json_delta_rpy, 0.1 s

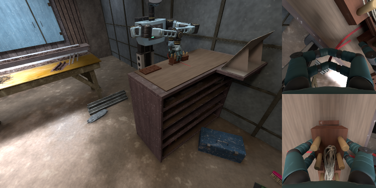R 416 7 938, 0 -4 -100, -100 -1 0, 64, tips 18 -39 131, 19 41 131, -19 41 131, -19 -39 131. L 292 62 946, 0 0 -100, 77 -63 0, 0, tips 19 3 110, 19 -6 110, -19 -5 109, -19 5 109. Base. Camera 1291 -927 1403, -71 41 -57, 54 83 -8

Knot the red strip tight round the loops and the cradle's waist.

{"right": {"position": {"x": 0.1, "y": -0.5, "z": -2.0}, "rotation": {"roll": 0.8, "pitch": 0.0, "yaw": 0.0}, "grip": 0.44}}
